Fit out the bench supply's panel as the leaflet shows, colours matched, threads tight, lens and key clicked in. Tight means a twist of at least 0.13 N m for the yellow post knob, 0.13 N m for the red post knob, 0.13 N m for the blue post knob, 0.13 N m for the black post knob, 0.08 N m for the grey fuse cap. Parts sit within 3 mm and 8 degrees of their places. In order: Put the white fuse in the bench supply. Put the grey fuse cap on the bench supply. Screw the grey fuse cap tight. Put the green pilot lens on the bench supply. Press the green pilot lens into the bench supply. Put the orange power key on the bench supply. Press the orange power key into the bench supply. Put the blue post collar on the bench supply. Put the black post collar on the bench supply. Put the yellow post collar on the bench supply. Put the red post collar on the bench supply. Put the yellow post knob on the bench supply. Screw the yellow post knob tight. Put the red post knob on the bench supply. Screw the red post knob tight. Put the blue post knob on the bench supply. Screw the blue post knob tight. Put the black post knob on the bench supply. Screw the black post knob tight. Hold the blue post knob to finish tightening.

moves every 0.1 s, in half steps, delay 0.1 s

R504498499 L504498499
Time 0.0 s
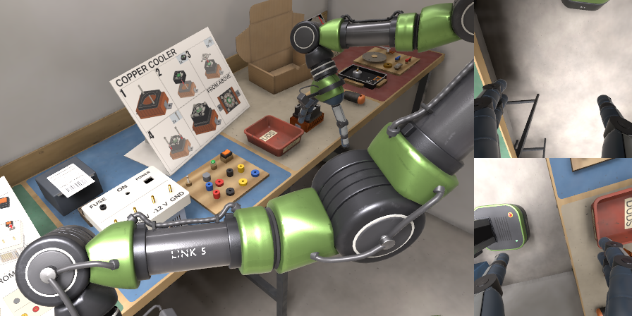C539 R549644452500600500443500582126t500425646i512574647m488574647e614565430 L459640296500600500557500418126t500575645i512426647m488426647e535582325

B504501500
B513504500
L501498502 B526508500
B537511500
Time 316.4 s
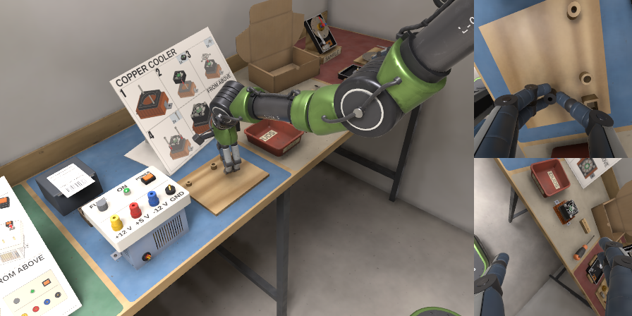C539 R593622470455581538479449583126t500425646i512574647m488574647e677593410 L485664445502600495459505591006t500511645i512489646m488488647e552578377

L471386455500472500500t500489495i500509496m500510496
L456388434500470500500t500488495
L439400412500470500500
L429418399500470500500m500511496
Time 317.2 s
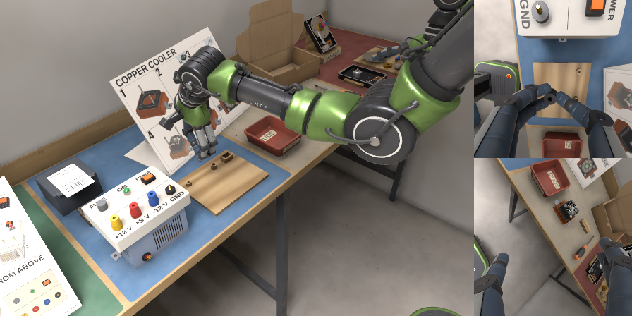C539 R593622470455581538479449583126t500425646i512574647m488574647e677593410 L468636421504600497433505574006t500511645i512489646m488488647e551582365

L432484405498470501500
L444490419500472500500
L462496442500476500500
L475498460501480502500
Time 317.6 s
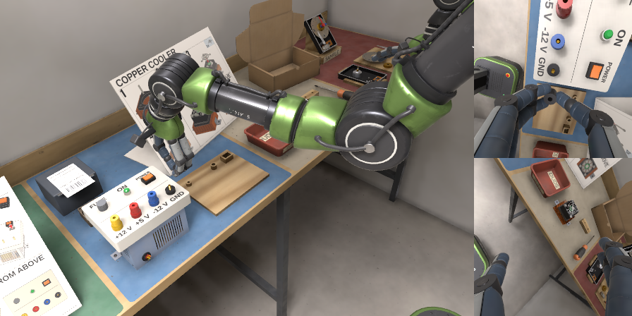C539 R593622470455581538479449583126t500425646i512574647m488574647e677593410 L457634406504600497422505562006t500511645i512489646m488488647e547580362

L487500479499486503500
hold
hold
hold
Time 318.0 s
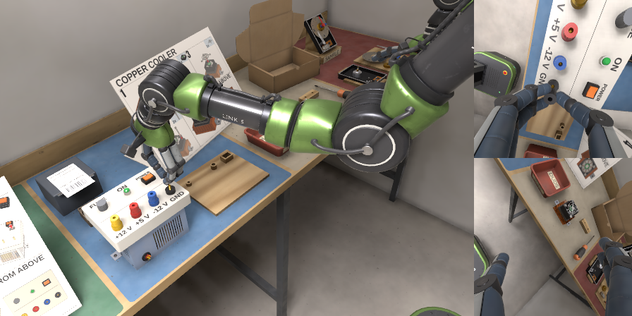C539 R593622470455581538479449583126t500425646i512574647m488574647e677593410 L454634403504600497417505556006t500511645i512489646m488488647e546580361

hold
L502500499499500498500
L502502499500500496500
L502506499500500494500
L502508499
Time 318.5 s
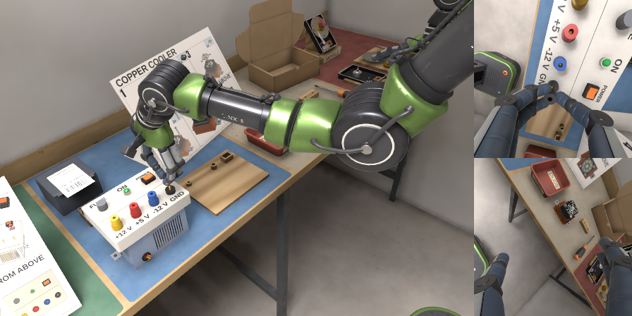C539 R593622470455581538479449583126t500425646i512574647m488574647e677593410 L454634403505600497417506556006t500511645i512489646m488488647e545580361

L503510501
L503510501
L504508500
L504508499
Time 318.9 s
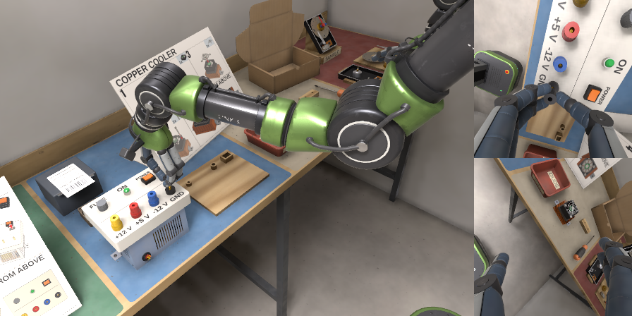C539 R593622470455581538479449583126t500425646i512574647m488574647e677593410 L454636403507600497417508556006t500511645i512489646m488488647e545579362

L502508499
L502510499
L502510499
L504510499
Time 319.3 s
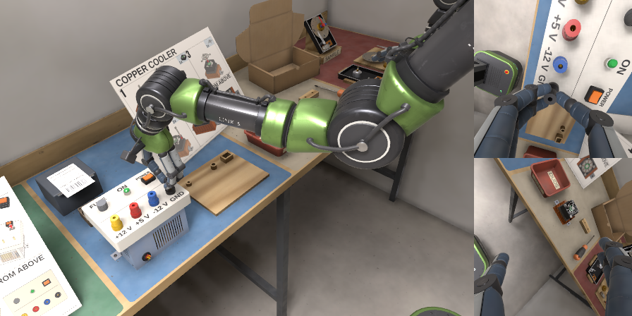C539 R593622470455581538479449583126t500425646i512574647m488574647e677593410 L454638403507600497417508556006t500511645i512489646m488488647e545579362

L504508499
hold
hold
hold
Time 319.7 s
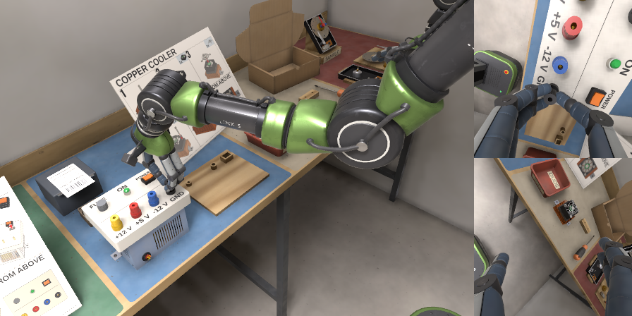C539 R593622470455581538479449583126t500425646i512574647m488574647e677593410 L454639403507600497417507556006t500511645i512489646m488488647e545579362

L504498499501512504500
L506498498502528506500
L506498500502564506500
L508498499501598502500
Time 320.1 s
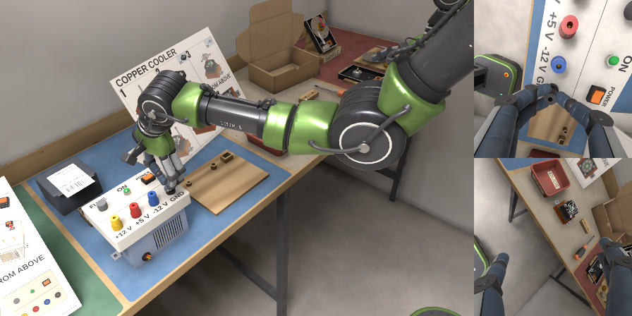C539 R593622470455581538479449583126t500425646i512574647m488574647e677593410 L454639403504600497425505566006t500512645i512489646m488488646e545580361

L508498499500626500500
L508498499500640500500
L506498500503644501500
L507498497503646501500
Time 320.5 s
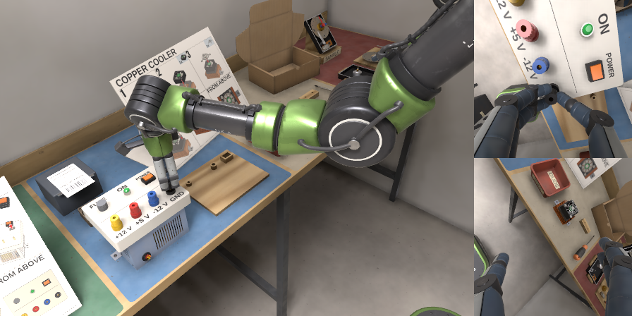C539 R593622470455581538479449583126t500425646i512574647m488574647e677593410 L454639403501600494474507596006t500512645i512490646m488489646e541577361

L507498497502644499500
L507498495502646499500
L505498496501644497500
L505496496501638497500
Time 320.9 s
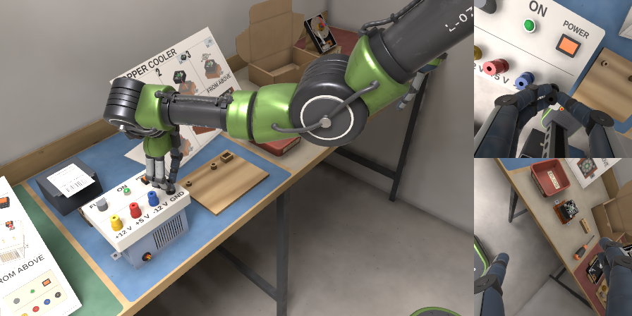C539 R593622470455581538479449583126t500425646i512574647m488574647e677593409 L455639403496600495557506582006t500512645i512490646m488489646e528566364

L505496496501602497500
L505496496
L503496497499526498500
hold
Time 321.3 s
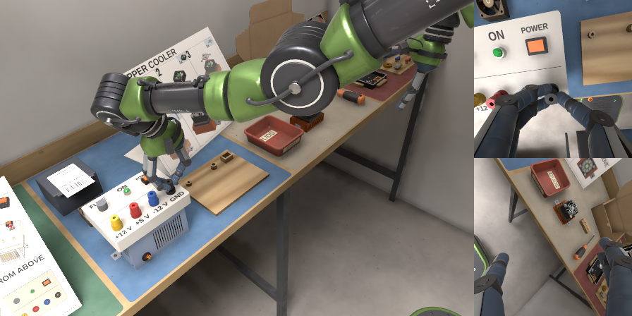C539 R593622470455581538479449583126t500425646i512574647m488574647e677593410 L455639403495600498587505550006t500512645i512490646m488489646e521558367

Li500507498m500509496
hold
L503498497498498501500t500491496i500505498m500507497
L503498497495494509500t500497499i500502499m500503499
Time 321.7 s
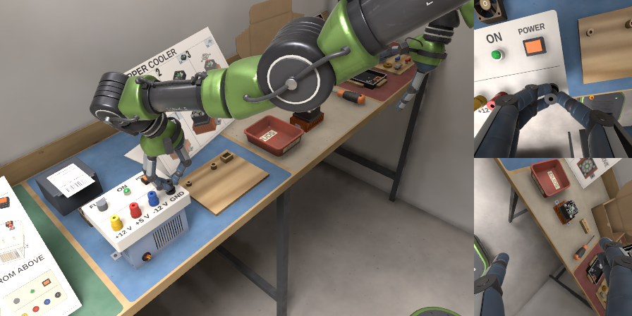C539 R593622470455581538479449583126t500425646i512574647m488574647e677593409 L455639403495600498587505548006t500512645i512489646m488489646e521558368

L504500499490482517500t500501500i500500499m500499500
L504500500486446519500t500502500i500498500m500498500
L503500501485406517500t500503500i500496500m500496500
L501498504486374512500t500503500i500495500m500496500
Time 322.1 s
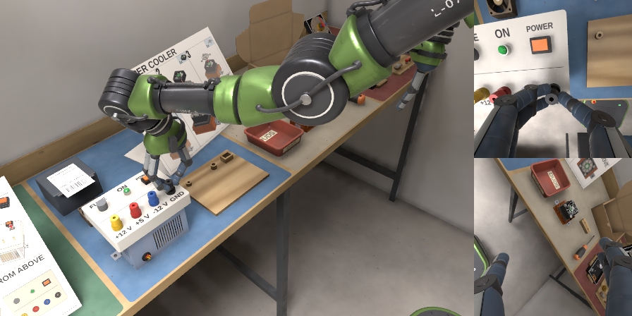C539 R593622470455581538479449583126t500425646i512574647m488574647e677593409 L455639403489599489574516565011t500516646i512488646m488487646e528565367

L500498504487358510500t500504499i500493500m500495500
L498498505491354506500t500504499i500496500m500496500
L497498503495352504500
L498498501499352503500t500501500
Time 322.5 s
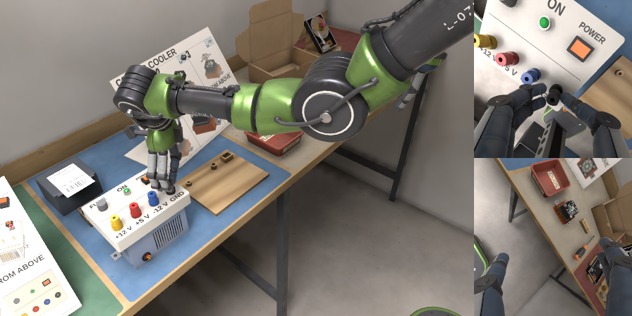C539 R593622470455581538479449583126t500425646i512574647m488574647e677593410 L454640403497597477517523596020t500520645i512482646m488483646e533570366

L498496501501352502500
L499498498501354502500
L497496499501360504500
L497498499501398504500
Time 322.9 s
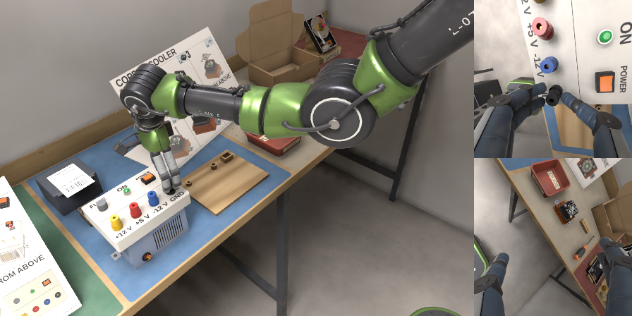C539 R593622470455581538479449583126t500425646i512574647m488574647e677593410 L454640403514597481444524579021t500520645i512482646m488482646e536572366

L500498500501440504500
L503498501
L503498501500492500500
hold
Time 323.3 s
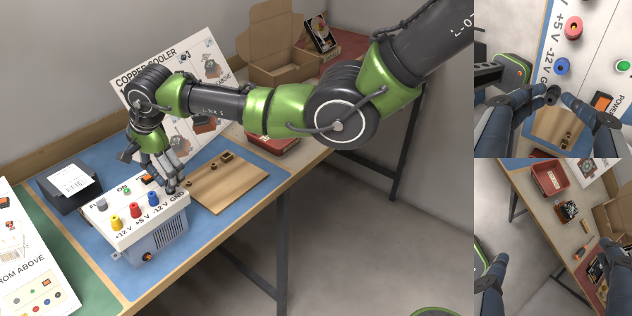C539 R593622470455581538479449583126t500425646i512574647m488574647e677593410 L454640403518598487419522554021t500520645i512482646m488482646e537573366

hold
hold
L504498499500502500500t500497500i500503500m500504500
L506498498500504500500t500496500
L506496498500508500500m500505500
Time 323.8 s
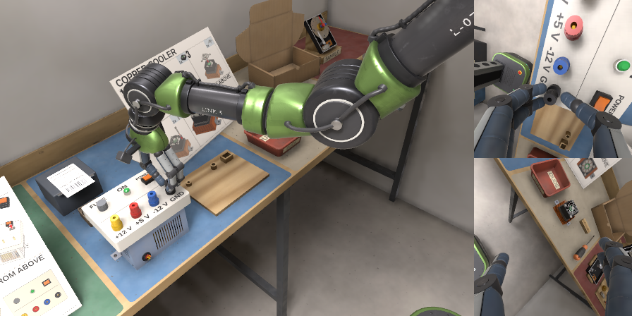C539 R593622470455581538479449583126t500425646i512574647m488574647e677593410 L454640403519597487419523555017t500518645i512484646m488484646e537573366

L504496500500512500500t500496500i500503500m500505500
L504496500500524500500t500496500i500503500m500505500
L503498503500540500500i500503501m500501500
L505498502500574500500t500501500i500503501
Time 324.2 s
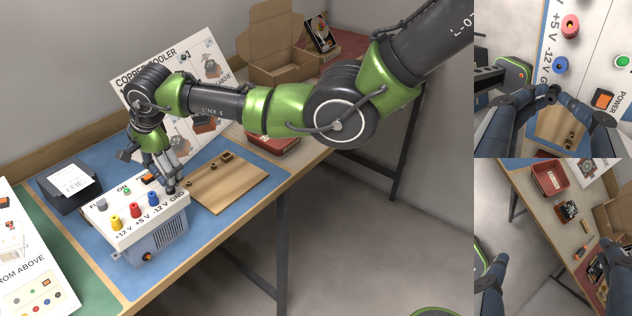C539 R593622470455581538479449583126t500425646i512574647m488574647e677593410 L454639403518597486424523561012t500515645i512486646m488487647e537573366

L507498501500604500500i500504500m500499499
L509498501500628500500i500506500
L509498501502640499500i500506500
L510496503502644499500t500499500i500501500
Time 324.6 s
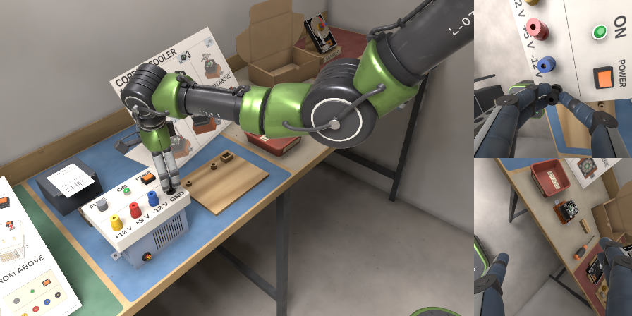C539 R593622470455581538479449583126t500425646i512574647m488574647e677593410 L454640403506597477475524594012t500517646i512490647m488486646e535572366

L510496503502646499500t500494498i500503498m500504499
L511498500502646499500t500489496i500506496m500508498
L510498498502646499500t500486494i500510495m500510497
L509496496502644499500
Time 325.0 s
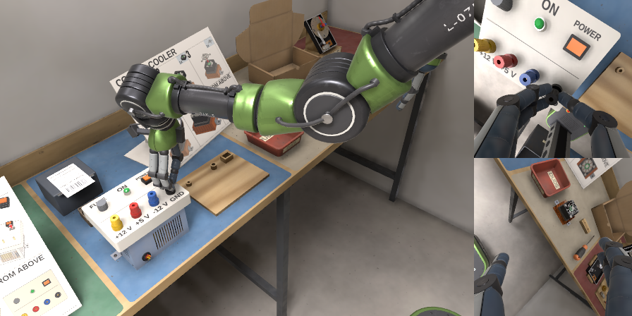C539 R593622470455581538479449583126t500425646i512574647m488574647e677593410 L455640403488597480549523584007t500514644i512490646m488490645e533570366

L509496494500644500500t500489496i500510496
L508496493499644498500
L506496493499646498500
L505496491499646498500
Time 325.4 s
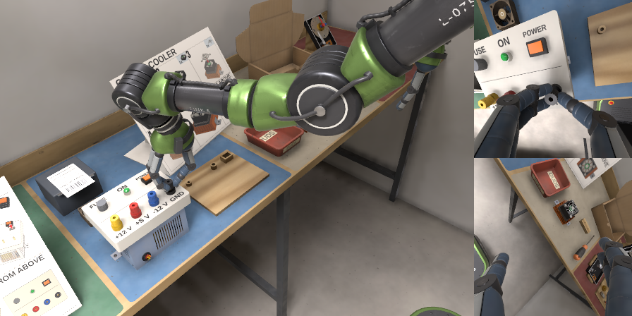C539 R593622470455581538479449583126t500425646i512574647m488574647e677593409 L455640403477597494594524525007t500514644i512491646m488490645e530567368

L503496492499646498500
L503496492499644498500
L501496493497644499500
L500496494498644501500
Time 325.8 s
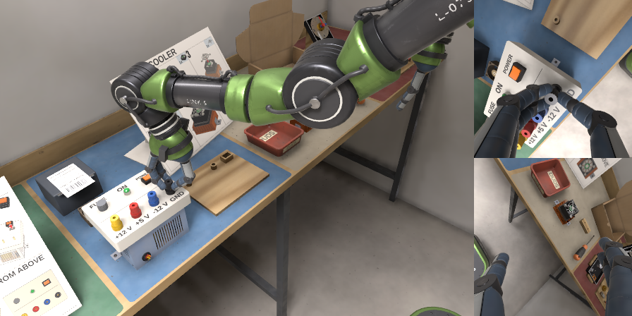C539 R593622470455581538479449583126t500425646i512574647m488574647e677593409 L455640402480597512584523451007t500514644i512490647m488490646e530566369

L500496494498646501500
L498496494498646501500
L498496494498646501500
L497496497498646501500
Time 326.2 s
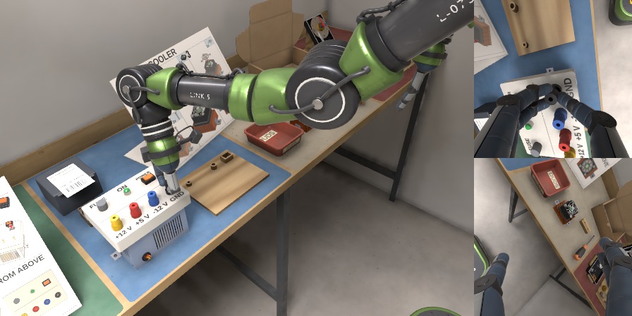C539 R593622470455581538479449583126t500425646i512574647m488574647e677593409 L455640402494597523525523406007t500514644i512490647m488490646e531568370

L497496497498638501500
L497496497498602501500
hold
L501496497499524503500t500494498i500508497m500504498
